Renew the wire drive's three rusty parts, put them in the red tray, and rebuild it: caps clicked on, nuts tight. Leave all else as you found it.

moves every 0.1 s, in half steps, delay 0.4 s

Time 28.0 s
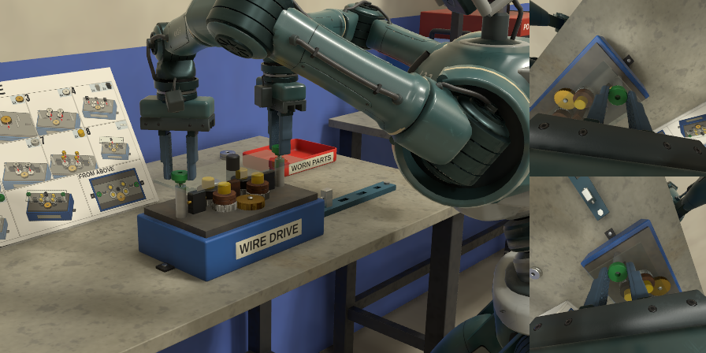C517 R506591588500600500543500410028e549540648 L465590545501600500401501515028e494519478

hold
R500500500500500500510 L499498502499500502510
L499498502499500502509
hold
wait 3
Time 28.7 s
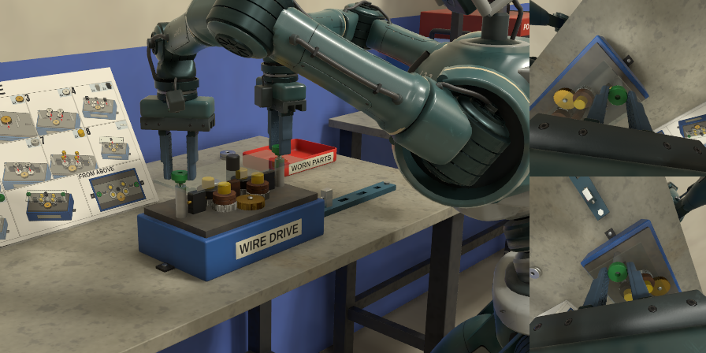C517 R506591588500600500544500410038e549540648 L465590545500600500401500515028e495519478

R500500500500506500500 L501500498500506500500
R500500500500546500500 L501500498501546498500
R499498497500592500500 L500502500501592498500
R499498497500612500500 L498502499500612500500e490520493
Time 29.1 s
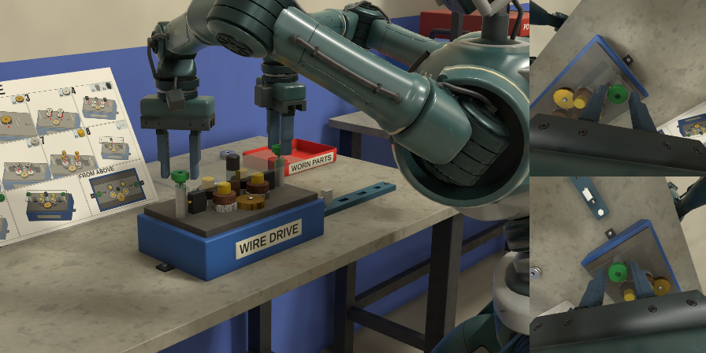C517 R506591588500600500544500410038e549540648 L465589545500600500401500515037e495519479

R500500500500616500500 L500500500500616500500
R501500503497618501500e509480499 L502500501501618498500
R500500500498618499500 L500500500501618498500
R500500500500618500500 L498500499500616500500e493516496
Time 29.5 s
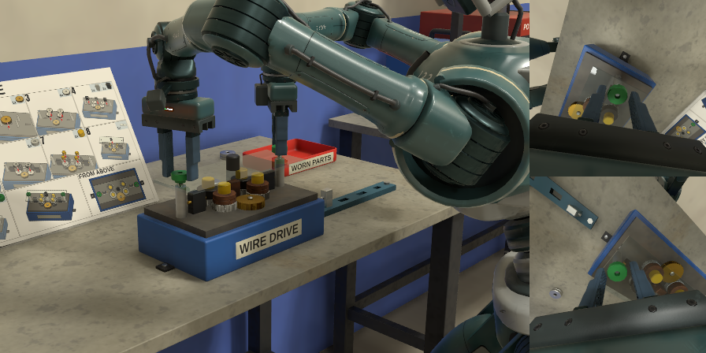C517 R506591587500600501488501401038e549538648 L465590545500600500425500566037e493523477

R500500500500618500500 L500500500500618500500
R502500501500618500500e506478496 L502500501501618498500
R500500500500618500500 L500502500499618497500
R500500500500616500500 L500500500500616500500e494514498
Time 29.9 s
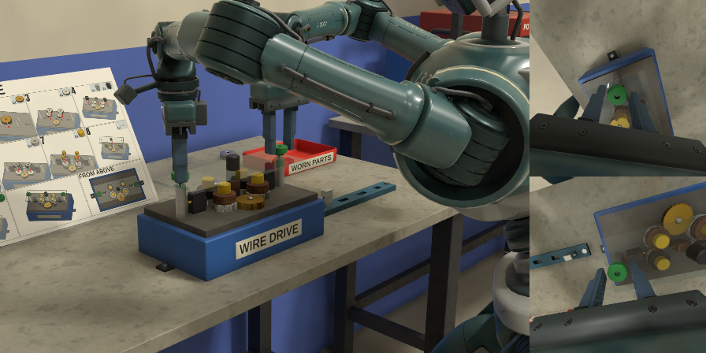C517 R506591587500600500415500448038e551534647 L465589545500600500505500600037e491528475

R500500500500618500500 L500500500500616500500
R500500500500618500500e507476492 L500500500500618500500e496514499
R500500500500616500500 L500502500501618498500
R500500500500618500500 L500500500501618498500e496512499
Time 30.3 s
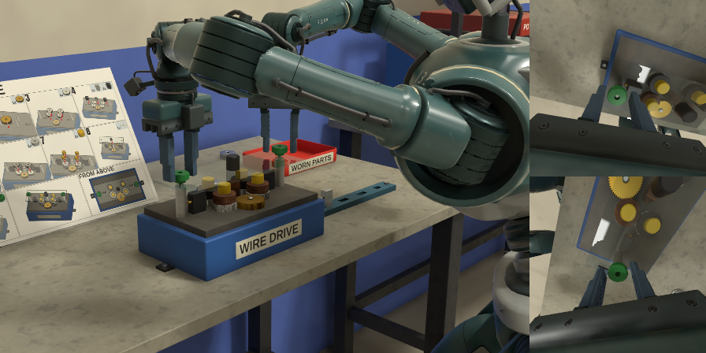C517 R506591587500600500406500534038e552530646 L465590545500600500581500558037e489532474

R500500500500618500500 L500500500500618500500
R499500502500616500500 L502500501500618500500
R500500500500618500500e510472488 L500500500500618500500e496512501
R500500500500618500500 L500500500501618498500
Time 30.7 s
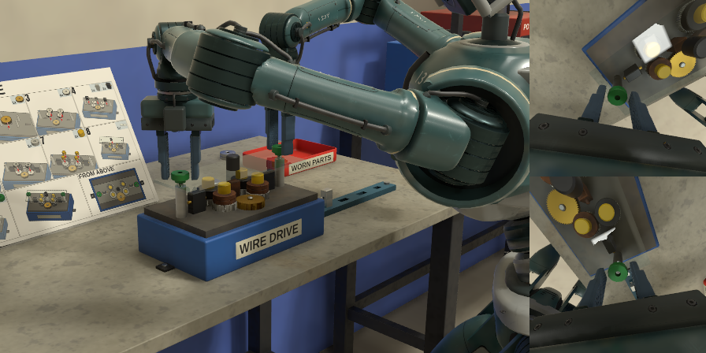C517 R506591587500600500468500595038e553525644 L465590545500600500596500473037e488535474

R500498500500616500500 L500500500500616500500
R500500500500618500500 L499500502500616500500e498508499
R500500500500618500500 L500500500501618498500
R500500500500618500500e509466478 L500498500501618498500
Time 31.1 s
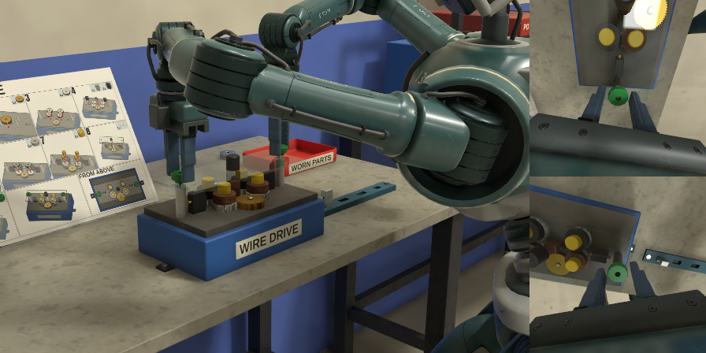C517 R506591587500600500553500585038e555519642 L465589545500600500539500408037e487538474

R500500500500612500479 L500500500500612500480
R500500500500572500500 L500500500500572500500
R500500500500526500500 L500502500500526500500
hold
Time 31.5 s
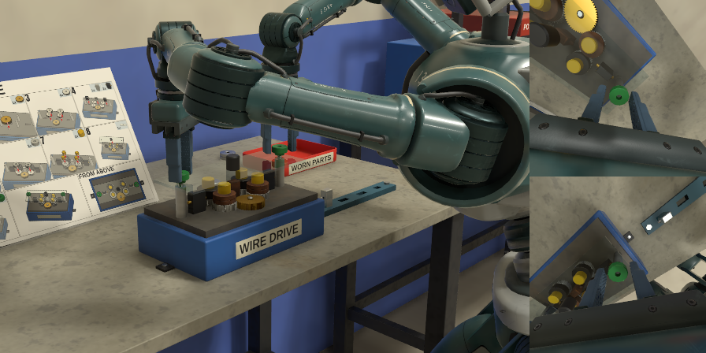C517 R506591587500600500599500511038e557513638 L465589545500600500453500412037e486541474

R499500502500494500500 L501500503501496498500
R499500502500454500500 L501500503500456500500e503490499
R499500502500410500500 L501500503502408501500
R499500502500388500500 L501500503502384501500e503488499
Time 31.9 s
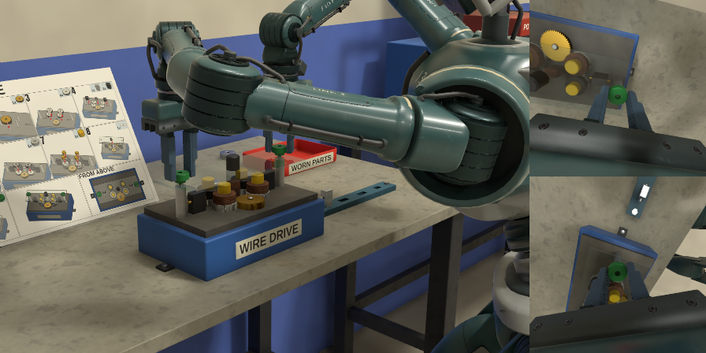C517 R506591587500600500598500479028e557510636 L465589545500600500427499432028e486542474

R499500502500382500500 L501500503499380502500
R499500502500380500500e493528517 L501500503499382502500e504484501
R499498502500382500500 L501500503499382502500
R499498502500382500500 L501500503499382502500e504486501
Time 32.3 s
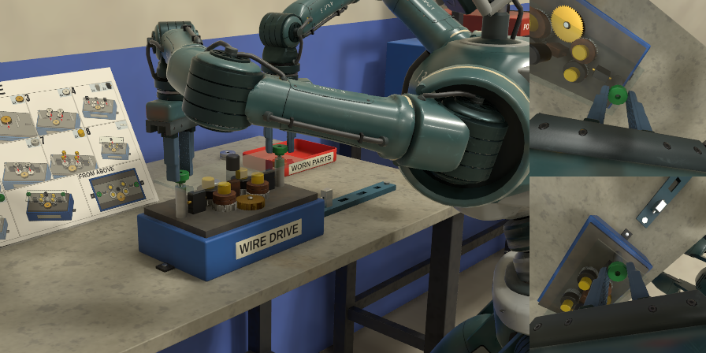C517 R506591587500600500594500534028e556515639 L465589545500600500475500403028e486540474

R498498499500382500500 L501500503499380502500
R498498499499382502500e493522508 L501500503499380502500e505484504
R498498499499382502500 L501500503500382500500
R498498499499382502500 L501500503500382500500e505482504
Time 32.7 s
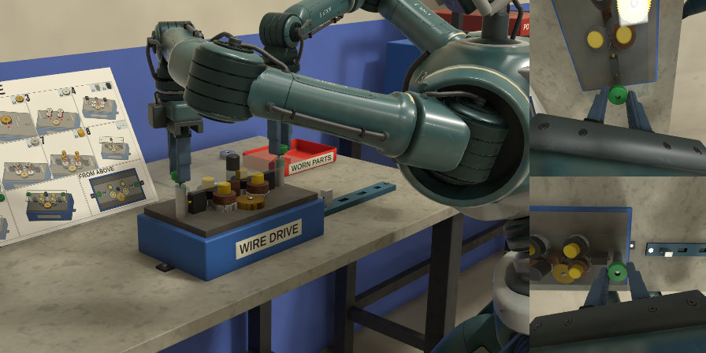C517 R506591587500600500531500595028e554521643 L465589545500600500560500420028e487537474

R498498499499384502500 L501500503499382502500
R498498499499382502500 L499500502499382502500
R499498497500382500500e496518505 L499500502499382502500e507482504
R499498497500382500500 L499500502499380502500
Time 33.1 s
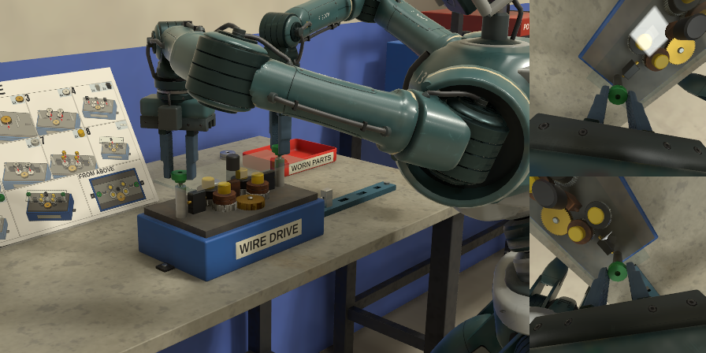C517 R506591588500600500445500584028e553527645 L465589545500600500600500497028e488534474

R499498497499382502500 L499500502499382502500e509476505
R499498497499382502500 L499500502499382502500
R501498498500382500500e497512503 L499500502499382504500
R501498498500382500500 L499500502497382503500
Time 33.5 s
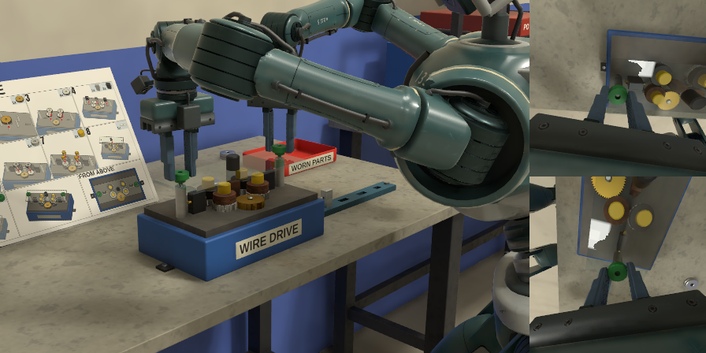C517 R506591588500600501400500510028e551531646 L465589545501600500565499576028e489531474

R501498498500384500500 L499500502497382501500e510478509
R501498498498382499500 L499500502499380502500
R501498498500382500500 L499500502499380502500e512474510
R501498498500382500500 L500500500499382502500
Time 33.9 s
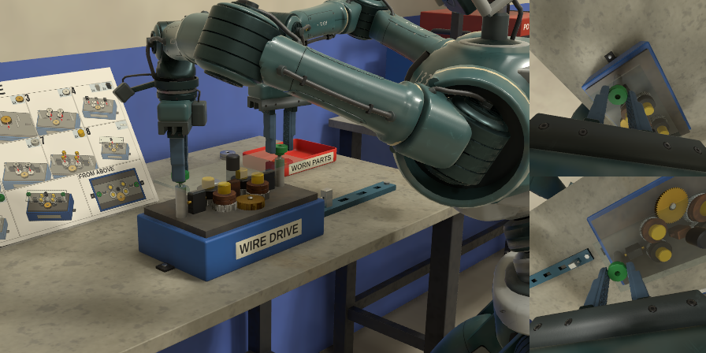C517 R506591588500600501430500428028e550535647 L465589545500600500481500598028e491527475

R501498498500388500500e497510501 L500500500499388502500e513476512
R501498498500426500500 L500500500499426502500
R501498498500472500500 L500500500500474500500
hold
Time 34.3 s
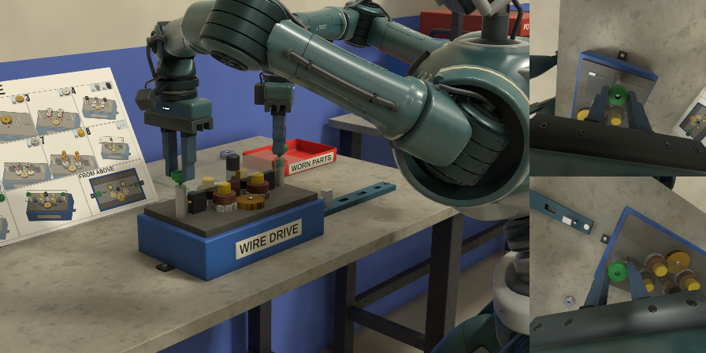C517 R506591588500600500512500401028e549540648 L465589545500600501412500547028e493522477

hold
R500500500
hold
hold
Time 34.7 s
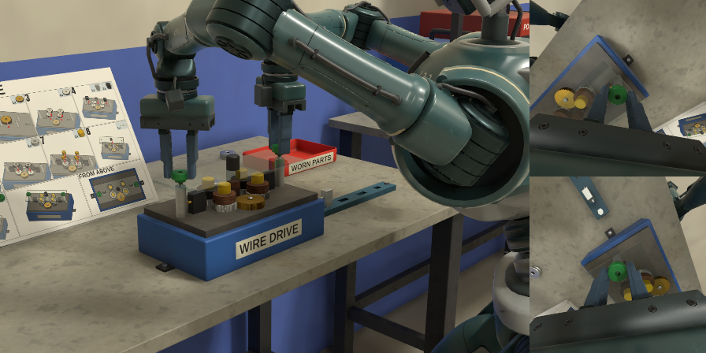C517 R506591588500600500544500410028e549540648 L465589545500600501401500516028e494520478

hold
R500500500500500500510 L500500500500500500510
R500500500500500500509
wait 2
R500500500500502500500
R500500500500536500500 L500500500500534500500
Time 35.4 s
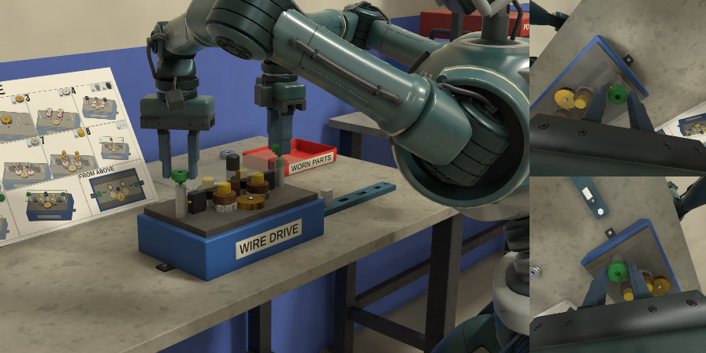C517 R506591587500600500544500410037e549540648 L465589545500600501401500516038e494520478

R500498500500584500500 L500500500500584500500
R501498498498610499500 L500500500500610500500e489520494
R500500500498618499500 L500500500500618500500
R501500503500618500500e507478498 L500500500500618500500
R500500500500618500500 L500502500499616497500
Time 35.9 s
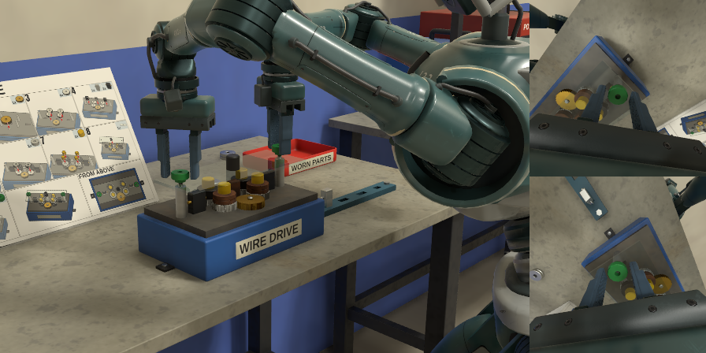C517 R506591588500600500525500403037e549539648 L465589545500600500406500534038e493522477

R501500498500618500500 L500500500499618497500e492518498
R500500500498618499500 L500500500500618500500
R500500500498618499500e508478496 L500500500500618500500e495516496
R499500502500618500500 L500500500501618498500
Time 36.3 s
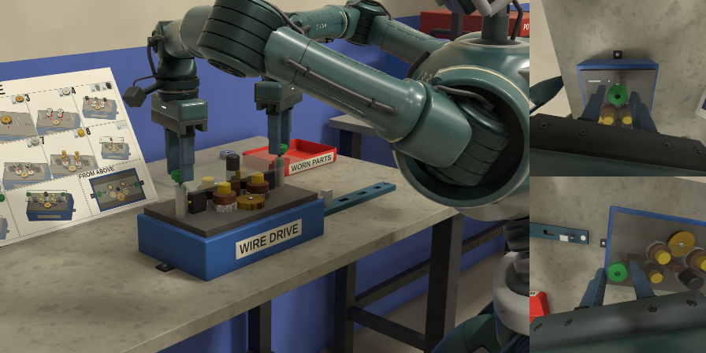C517 R506591588500600500441500419037e550535648 L465589545500600500467500595038e491527475

R500498500500616500500 L499500502501616498500e494516498
R500500500500616500500 L500500500500616500500
R500500500500618500500 L500500500500618500500
R500500500500618500500e507476492 L500500500501618498500e494514498
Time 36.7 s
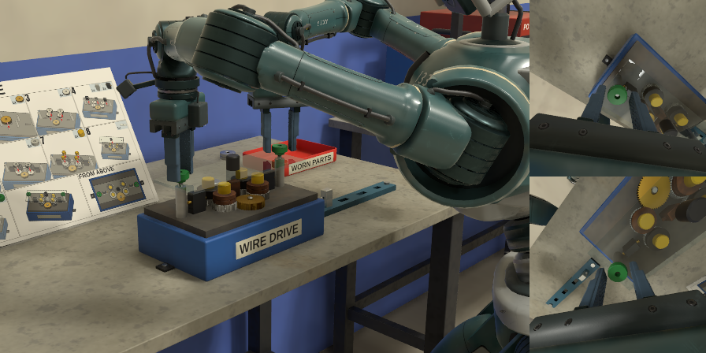C517 R506591587500600500400500497037e552531646 L465589545500600500554500584038e489531474

R500500500500618500500 L500502500501618498500
R502500501500618500500 L500500500500618500500e496512499
R500500500500616500500 L500500500500616500500
R500500500500616500500e508472488 L500500500500616500500e496512501
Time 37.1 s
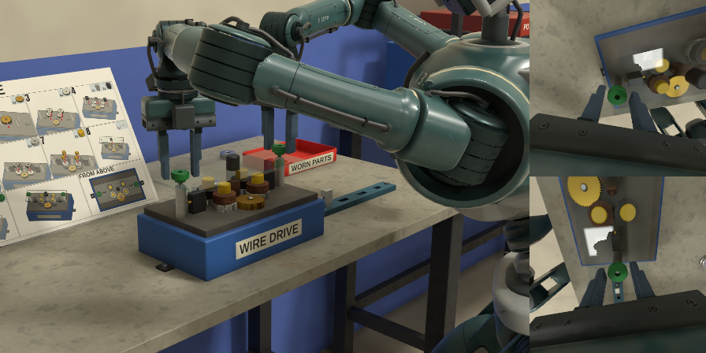C517 R506591587500600500435500576037e553527645 L465589545500600500599500511038e488535474

R500500500500618500500 L502502501501618498500
R500500500500618500500 L500500500500618500500e497508501
R500500500500618500500 L500500500500618500500
R499500502500616500480 L500500500501616498479
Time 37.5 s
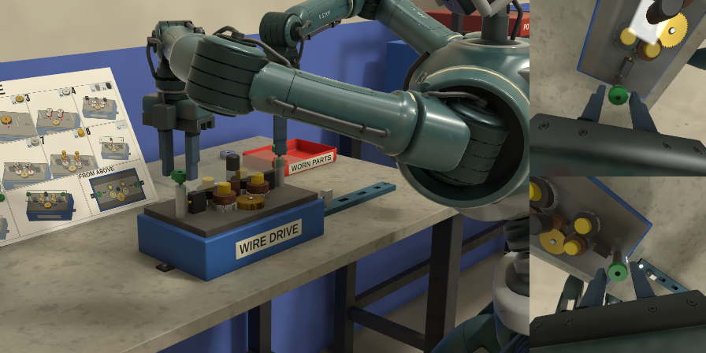C517 R506591587500600500518500598037e554521643 L465589545500600500571500429038e487538474

R500500500500582500500 L500500500501582498500
R500500500500534500500 L499500502500534500500
R500500500
hold
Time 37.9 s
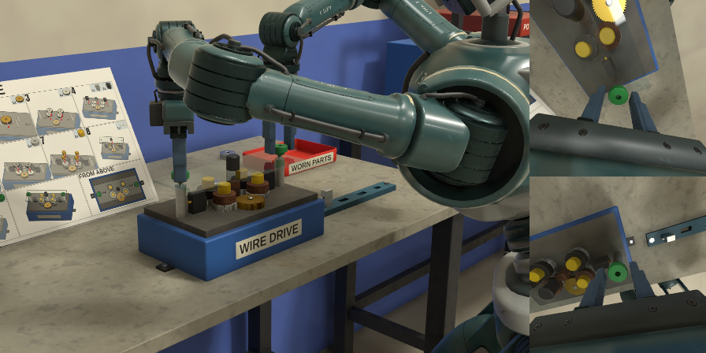C517 R506591587500600500588500548037e556516640 L465589545500600500489500401038e486541474

R500500500500464500500e499504504 L501500503502464501500e503488499
R500500500500416500500 L501500503501416503500
R500500500500388500500 L501500503499388502500
R500500500500384500500 L501500503500382500500e503486503
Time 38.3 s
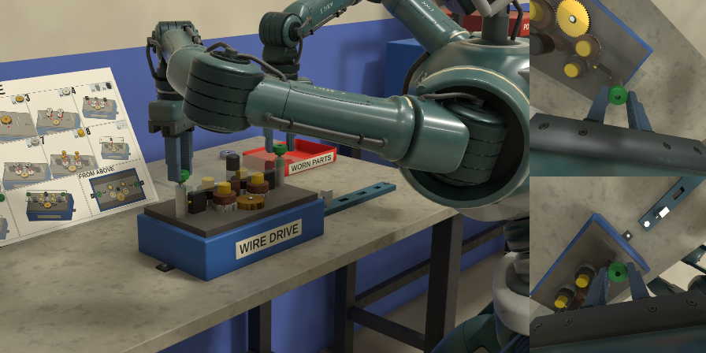C517 R506591587500600500597500523029e556515639 L465589545500600500464500407028e486541474

R500500500500382500500e494524513 L501500503500380500500
R500500500500382500500 L499500502499382502500
R500500500500382500500 L499500502499382502500
R500498500500382500500e494522511 L499500502499380502500e505484504
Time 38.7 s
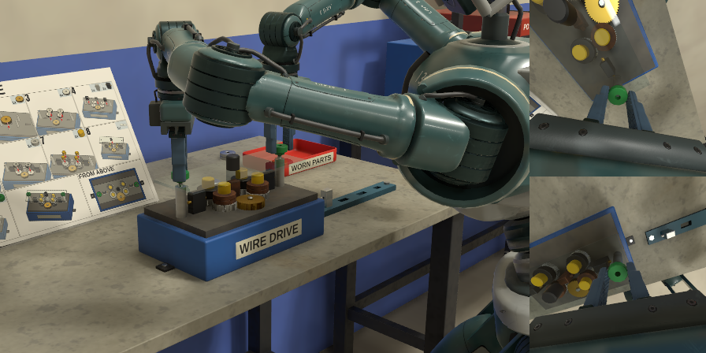C517 R506591587500600500564500577029e555520642 L465589545500600500526500403028e487538473

R500498500500382500500 L499500502500380500500
R500498500500382500500 L499500502499382502500e505482504
R500498500500382500500 L499498502499382502500
R500498500500382500500e496518505 L499498502499382502500e508480502
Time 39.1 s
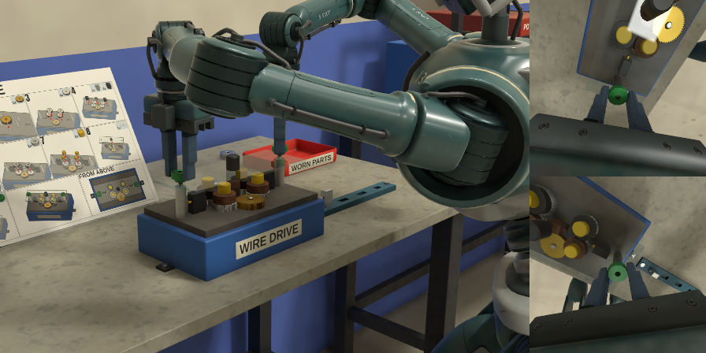C517 R506591587500600500480500598029e553525645 L465589545500600500592500460028e488536474

R500498500500382500500 L499498502499382502500
R500498500500382500500 L499498502499382502500e507480504
R500498500500382500500 L499498502499382504500
R500498500500382500500e497516503 L499498502499382504500e509476505
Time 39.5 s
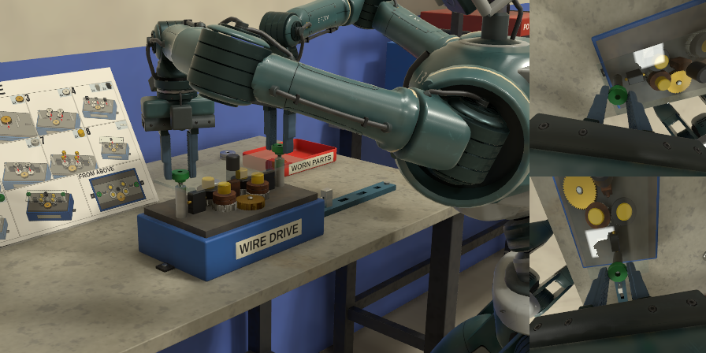C517 R506591587500600500411500546029e552530646 L465589545501600500588500547028e489532474

R500498500500384500500 L499498502499382502500
R500498500500382500500 L499498502499382502500
R500498500500382500500e495514503 L499498502499382502500e512474510
R500498500500382500500 L499498502497382501500
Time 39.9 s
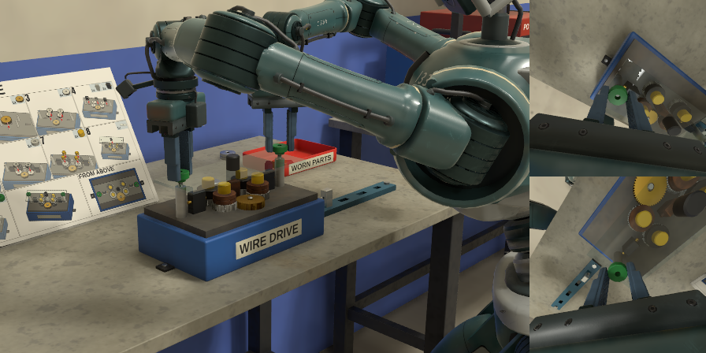C517 R506591588500600500409500459029e551535647 L465589545501600500519500598028e490528475

R500500500500382500500 L500498500497382501500
R500498500500384500500e496512501 L500496500499384502500e514474509
R501498498500418500500 L500496500501418503500
R500498500500466500500 L500496500500466500500
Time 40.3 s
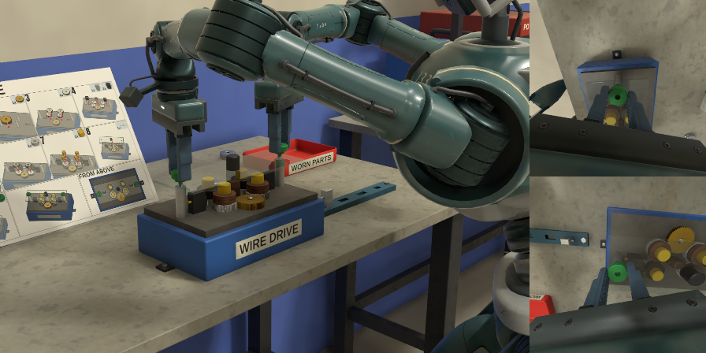C517 R506590587500600500475500403029e550538648 L465589545500600500435500576028e492523477

hold
L500500500500500500500
L500500500
hold
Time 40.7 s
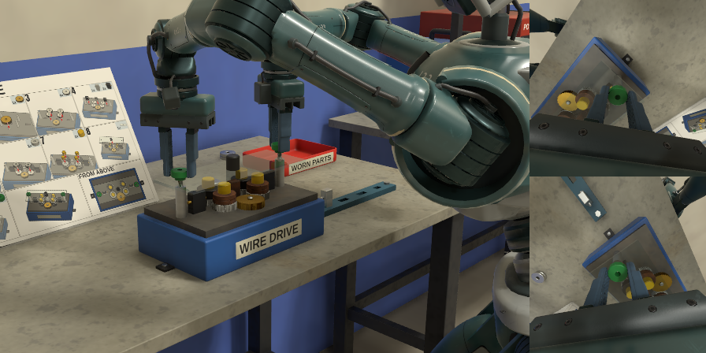C517 R506590587500600500543500410029e549540648 L465588545500600500401500516028e494520478

R500488500 L498488499
R500472500 L499472497
R503460509500514500500 L501468477500514500500
R509456524500536500500 L502478448500534500500
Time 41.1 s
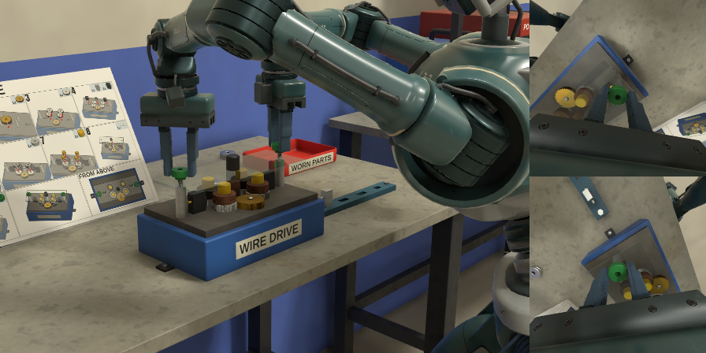C517 R506590588500600500543500410029e549540648 L465588545500600500401500515028e494520478

R514484542500562500500 L502512423500550500500
R517526560500584500500e549506537 L503554406501560498500e503530413
R520558569500594500500e556518541 L503584404499562497500
R520572569500598500500e556530541 L504592409498558499500
